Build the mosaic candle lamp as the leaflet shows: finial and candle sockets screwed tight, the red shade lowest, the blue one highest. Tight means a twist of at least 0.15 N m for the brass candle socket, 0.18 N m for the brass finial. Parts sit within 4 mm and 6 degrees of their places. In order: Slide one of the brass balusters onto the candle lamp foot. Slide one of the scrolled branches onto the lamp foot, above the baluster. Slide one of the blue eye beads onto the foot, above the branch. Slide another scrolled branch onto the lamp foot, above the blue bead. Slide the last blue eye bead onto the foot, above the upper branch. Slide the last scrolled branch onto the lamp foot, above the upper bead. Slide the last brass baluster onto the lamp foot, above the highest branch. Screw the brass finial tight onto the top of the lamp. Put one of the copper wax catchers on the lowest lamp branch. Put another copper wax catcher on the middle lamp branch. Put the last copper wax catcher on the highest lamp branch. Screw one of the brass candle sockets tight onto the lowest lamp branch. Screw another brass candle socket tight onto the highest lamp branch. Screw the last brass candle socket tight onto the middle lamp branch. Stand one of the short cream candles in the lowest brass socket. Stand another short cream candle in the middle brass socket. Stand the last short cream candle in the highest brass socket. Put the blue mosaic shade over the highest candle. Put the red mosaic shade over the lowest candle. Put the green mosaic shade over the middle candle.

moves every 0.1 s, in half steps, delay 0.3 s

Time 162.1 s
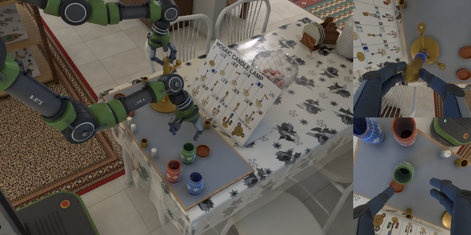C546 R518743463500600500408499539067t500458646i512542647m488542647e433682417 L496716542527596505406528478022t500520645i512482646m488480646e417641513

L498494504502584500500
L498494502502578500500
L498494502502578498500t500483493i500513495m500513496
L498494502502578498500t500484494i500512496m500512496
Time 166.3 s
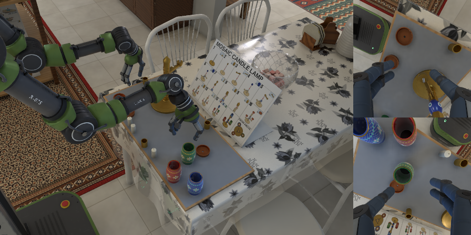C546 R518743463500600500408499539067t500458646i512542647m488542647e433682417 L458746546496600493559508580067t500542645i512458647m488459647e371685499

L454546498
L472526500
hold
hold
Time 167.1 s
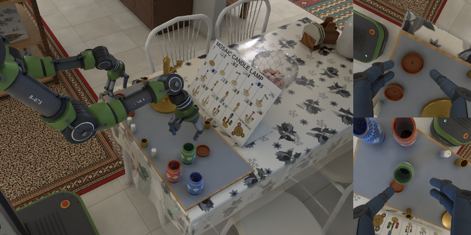C546 R518743463500600500408499539067t500458646i512542647m488542647e433681417 L441764546500600499560501580067t500542645i512458647m488459647e355690493

L502500498
hold
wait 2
L500510500502502498500
L500524500
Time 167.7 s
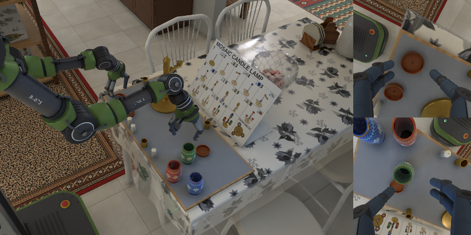C546 R518743463500600500408499539067t500458646i512542647m488542647e433681417 L441764546500600499560501580067t500542645i512458647m488459647e356690493

L500536500
L498540500
L498538500
L498530500
L498518500
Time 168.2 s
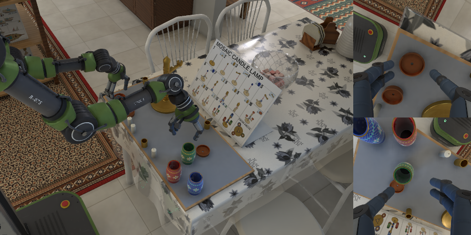C546 R518743463500600500408499539067t500458646i512542647m488542647e433681417 L441768546500600500561500580067t500542645i512458647m488459647e356689493

hold
hold
hold
Lt500496500i500504500m500504500
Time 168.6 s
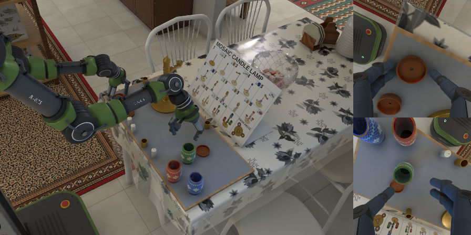C546 R518743463500600500408499539067t500458646i512542647m488542647e433681417 L441774546500600500561500580067t500542645i512458647m488459647e358689494

Lt500495500i500505500m500505500
Lt500495500i500505500
Lt500495500i500505500m500505500
Lt500495500i500505500m500505500
Lt500495500i500505500m500505500
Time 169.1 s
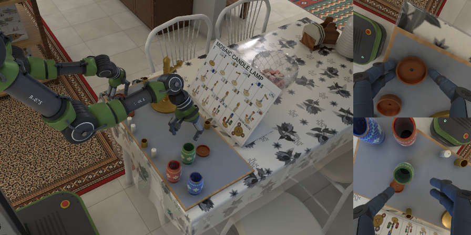C546 R518743463500600500408499539067t500458646i512542647m488542647e433681417 L441774546500600500561500580064t500541645i512460647m488460647e358689494

Lt500501500i500501500m500501500
Lt500495499i500503499m500504499
Lt500490498i500507499m500507499
L500496500t500485497i500510498m500510498
L500482498
L501466496i500511498m500511498
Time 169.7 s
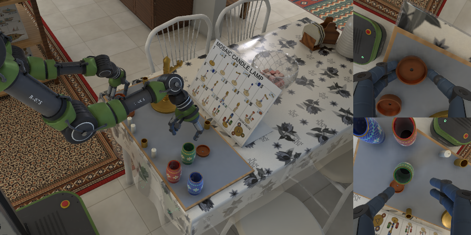C546 R518743463500600500408499539067t500458646i512542647m488542647e433681417 L441774546500600500561500580053t500536645i512465647m488466647e358689494

L500450488500502500500
L501440474500504500500
L504434452500510500500
L507432430500514500500
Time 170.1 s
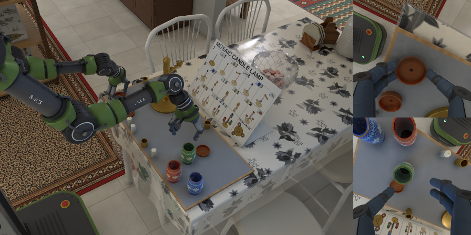C546 R518743463500600500408499539067t500458646i512542647m488542647e433681417 L442771546500600500561500579051t500534645i512466646m488466647e357689494

L511432417500516500500
L512436409500516500500
L511442413500514500500
L510450423498512500500
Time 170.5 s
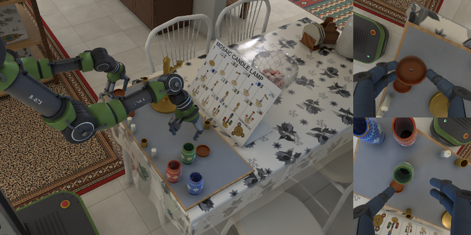C546 R518743463500600500408499539067t500458646i512542647m488542647e433681417 L443759537500600501565499576051t500534645i512466646m488466646e353690490

L508458439498510500500
L504470454
L501482474
hold
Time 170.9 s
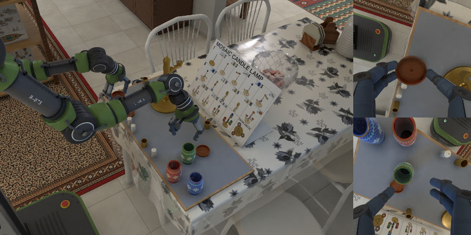C546 R518743463500600500408499539067t500458646i512542647m488542647e433681417 L445749522501600501572499570051t500534645i512466646m488466646e349691487

hold
hold
hold
L498500498500502500500
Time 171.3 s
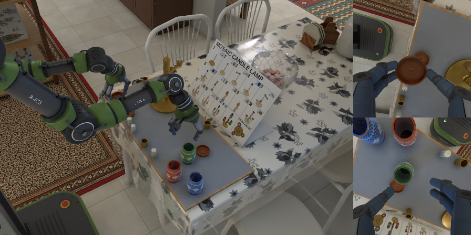C546 R518743463500600500408499539067t500458646i512542647m488542647e433681417 L446746518501600500573499568051t500534645i512466646m488466646e348691486

hold
R494498497 L496498498 B501500500
R493498495 L492498497 B503500500
R491498495 L491498495 B505500500
R489500493 L489500493 B506500500
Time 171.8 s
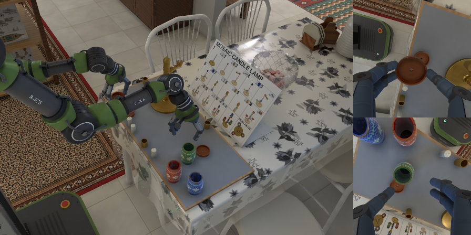C546 R518743463500600500408499539067t500458646i512542647m488542647e433681417 L446746518500600500573499568051t500534645i512466646m488466646e348691486

R485500492 L485498490 B507500500
R481500488 L481498490 B508500500
R479498487 L477498487 B510500500
R476498485 L476500485 B511500500
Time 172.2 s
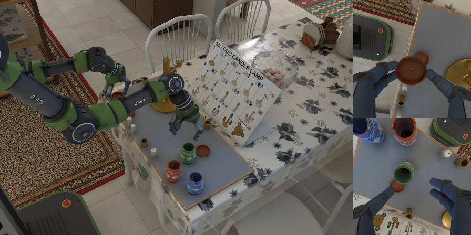C546 R518743463500600500408499539067t500458646i512542647m488542647e433682418 L446746518501600500573499568051t500534645i512466646m488466646e348691487

R474498485 L476498485 B512500500
R472500482 L474500483 B512500500
R472498482 L472498482 B514500501
R470498480 L470498480 B515500501
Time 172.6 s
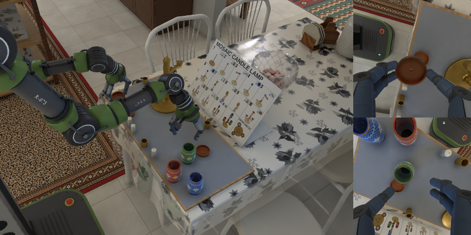C546 R518743463500600500408500539067t500458646i512542647m488542647e434684417 L446746518501600500574499568051t500534645i512466646m488466646e348691488

R468498480 L468500480 B515500500
R466500480 L468500480 B515500500
R464500479 L465500477 B516500500
R464498479 L465498477 B517500500
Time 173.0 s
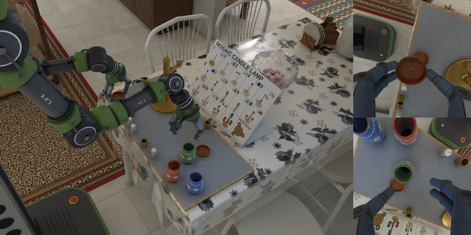C546 R519743464500600500408500539067t500458646i512542647m488542647e434686417 L446746519501600500573499568051t500534645i512466646m488466646e348691491

R465500477 L465500477 B517500500
R467498478 L466498480 B517500500
R465500477 L464500479 B516500500
R465498477 L465498477 B516500501
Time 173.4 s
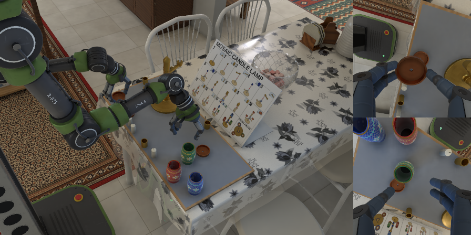C546 R519743464500600500408500539067t500458646i512542647m488542647e434688417 L446746518501600500573499568051t500534645i512466646m488466646e348691493

R465498477 L465498477 B516500501
R466498480 L467498478 B516500500
R468500480 L468500480 B515500500
R470500482 L470500480 B514500500
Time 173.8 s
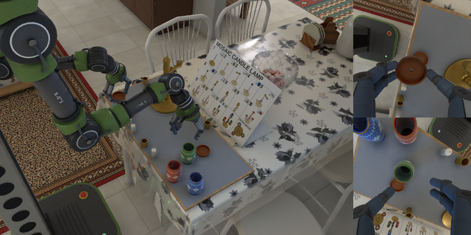C546 R519743464500600500408500539067t500458646i512542647m488542647e435690417 L446746519501600500573499568051t500534645i512466646m488466646e347690497

R470500480 L470498482 B514500500
R472498482 L472498482 B513500500
R474498483 L474498485 B511500500
R478498485 L478500485 B510500500
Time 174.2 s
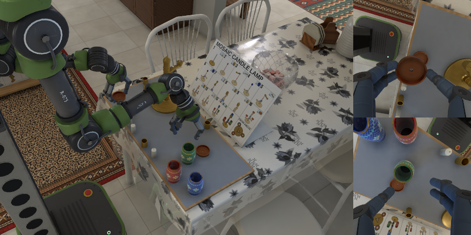C546 R519743464500600500408500539067t500458646i512542647m488542647e435691417 L447746519501600500573499568051t500534645i512466646m488466646e347689501

R479498487 L477500487 B509500500
R481500488 L481498488 B508500500
R485500490 L485498490 B507500500
R487498492 L487500492 B506500500
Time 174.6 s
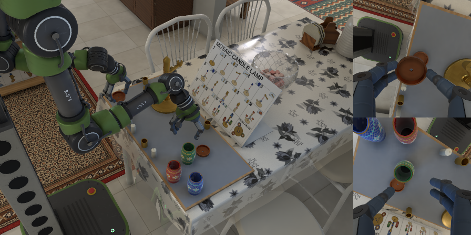C546 R519743464500600500408500539067t500458646i512542647m488542647e435691416 L446746519501600500573499568051t500534645i512466646m488466646e347688504

R491498495 L491500495 B504500500
R493498495 L493498495
hold
hold
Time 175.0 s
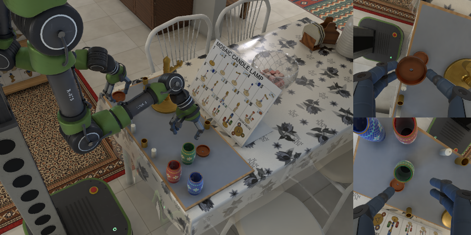C546 R519743464500600500408500539067t500458646i512542647m488542647e436691416 L446746519501600500573499568051t500534645i512466646m488466646e347688507

hold
hold
R500500500 L500500500
hold
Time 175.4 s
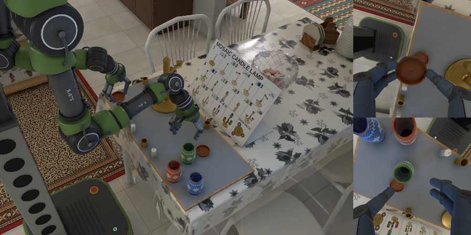C546 R518743464500600500408500539067t500458646i512542647m488542647e435691416 L446746518501600500573499568051t500534645i512466646m488466646e346687507

hold
hold
R516498502 L515498510
R535498509500502500500 L535498523
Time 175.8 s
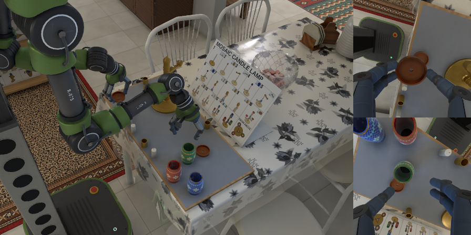C546 R518743464499600500408499539067t500458646i512542647m488542647e436691416 L446746518500600500573499568051t500534645i512466646m488466646e346688507

R560502516500504500500 L562498538
R576512520500506500500 L580500551
R576540520500506500500 L595500561
R565566514500508498500 L601498563
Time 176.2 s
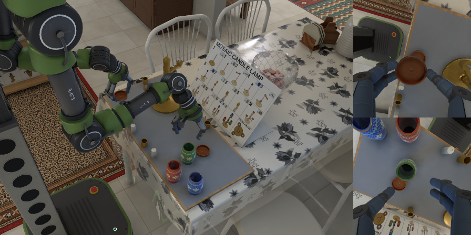C546 R522743465499600500408499539067t500458646i512542647m488542647e438691417 L450746521500600500573499568051t500534645i512466646m488466646e349688506

R543582510 L597496561
R528582506500506498500 L588496556
R514570504500504498500 L569496545
R506552501 L550496535
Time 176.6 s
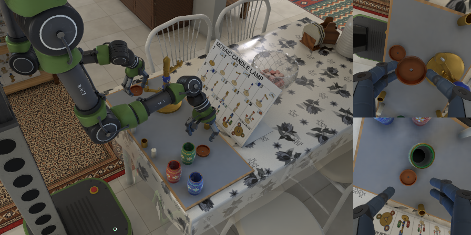C546 R535751468499600500410499543067t500458646i512542647m488542647e448690425 L467746532500600500573500568051t500534645i512466646m488466646e366691506

R502530500500502498500 L528498520
L511498507
L502498500500500500500
hold
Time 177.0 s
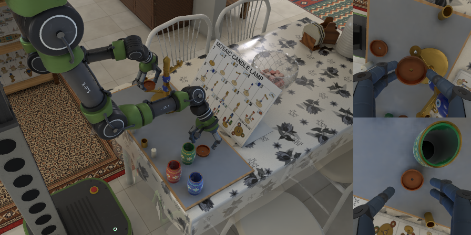C546 R538763469500600500411500545067t500458646i512542647m488542647e453689428 L479746540500600500573500568051t500534645i512466646m488466646e380691508

hold
R498510500 L487500510
R498524502 L477502521
R498536502 L468506530498500500500
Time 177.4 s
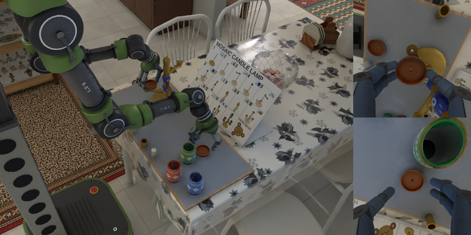C546 R538764469500600500411500546067t500458646i512542647m488542647e453688428 L480746540500600500573500568051t500534645i512466646m488466646e382691509

R498540500 L470508528
R500538500 L477512521
R498532500 L487512510
R498520500 L494512503
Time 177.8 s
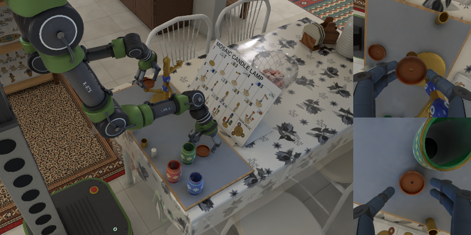C546 R538769469500600500411500546067t500458646i512542647m488542647e454688429 L476747544500600499573500568051t500534645i512466646m488466646e380691509

L498512500
L498510500
L498510500
L498510500
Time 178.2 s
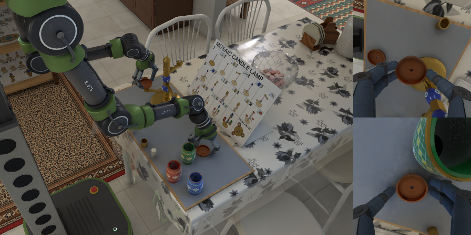C546 R538774469500600500411500546067t500458646i512542647m488542647e456687430 L474749546500600499573501568051t500534645i512466646m488466646e378691508

L498512498
L498514498
L498514498
L498510500
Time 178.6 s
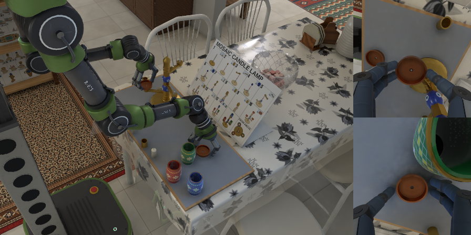C546 R538774469500600500411500546067t500458646i512542647m488542647e456687430 L474751546500600499573501568051t500534645i512466646m488466646e378691508

L498504500
hold
hold
Rt500505500i500495500m500495500 Lt500494499i500505499m500506499
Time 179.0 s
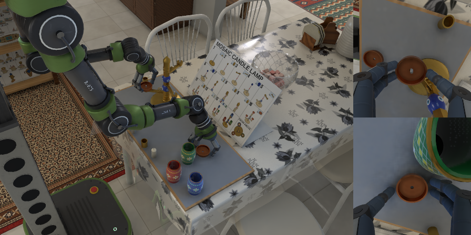C546 R538774469500600500411500546067t500458646i512542647m488542647e456687430 L474754546500600499573501568051t500534645i512466646m488466646e378691508

Lt500499500i500501500m500501500
Ri500495500 Lt500502500i500498500m500498500
Rt500505500i500495500m500495500 L498496500t500503500i500497500m500497500
Rt500505500i500495500m500495500 L498480500t500504500i500496500m500496500
Rt500505500i500495500m500495500 L498462500500498500500t500507500i500494500m500494500
Rt500500499i500499500m500495500 L498452500500486500500
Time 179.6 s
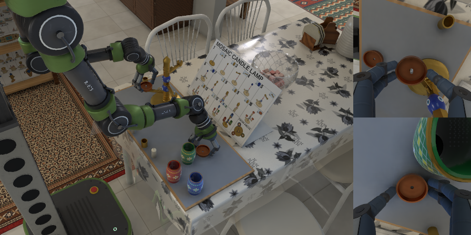C546 R538774469500600500411500546059t500462646i512537647m488538647e456687430 L474754546500600499573500568054t500535645i512465646m488465647e378691508

Rt500505499i500497499m500496499 L496454498500470500500t500504500i500497500m500497500
Rt500510498i500493499m500493499 L495460493498452500500
Rt500516497i500490498m500491498 L491468489498438502500
Rm500490498 L488476482496428501500
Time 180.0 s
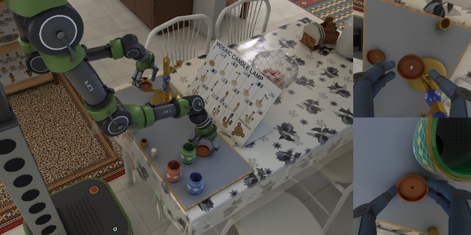C546 R538774469500600500411500546053t500464646i512535647m488534647e456687430 L474749546500600499572501570065t500541645i512460646m488459647e378691508

Ri500489498m500489498 L483484476496424501500
L482490471494422499500
L483492472492422497500
L485494472493422493500
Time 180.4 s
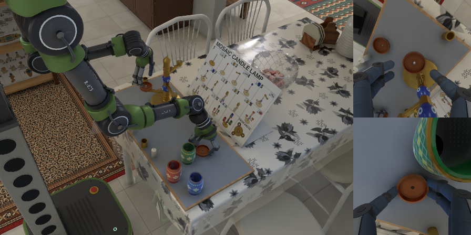C546 R538774469500600500411500546051t500466645i512534646m488534647e456687430 L473743544500600498544502590067t500543645i512459646m488459647e381691509

L487496474493424489500
L489496474494424485500
R498496500 L491498477492426481500
R498480500 L490498481491426479500
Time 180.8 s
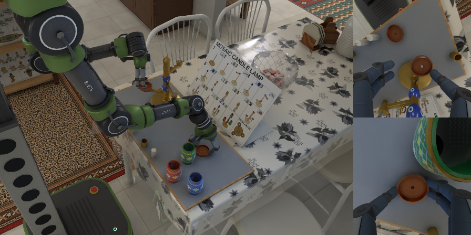C546 R538774469500600500411500546051t500466645i512534646m488534647e456687430 L470741540504600495503505600067t500543645i512459646m488459647e383691509

R498460500500498500500 L490500483489428476500
R498440502500496500500 L490500485487428474500
R495426505500494500500 L490502485485428474500
R493406511500490500500 L492502487483428474500
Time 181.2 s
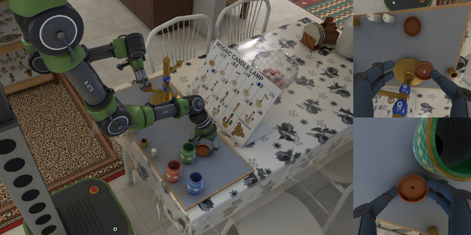C546 R538773469500600500411500546051t500466645i512534646m488534647e456687430 L469741535518598495454513588067t500543645i512459646m488459647e382691508

R490392515500486500500 L491502489483428474500
R488382519500484500500 L491504491481428477500
R487384521500484500500 L491504493480432481500
R488418517500488500500 L493502495485454488500
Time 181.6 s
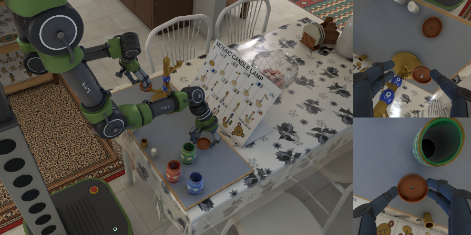C546 R538761470500600500409500543051t500466645i512534646m488534647e453689428 L468741532535594499424529558067t500543645i512459646m488459647e377691507

L494500497493476493500
hold
hold
hold
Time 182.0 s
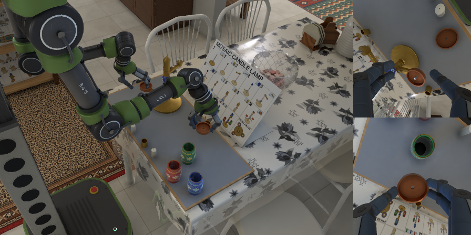C546 R536742474501600500406501534051t500466645i512534646m488534647e450689427 L467742531545589506412543521067t500543645i512459646m488459647e373691507

R488462519500492500500 L494502497491476495500
R476428543500484500500 L491506495483450492500
R462416572500478500500 L487508494475432491500
R452430589500478500500 L484510496473428492500
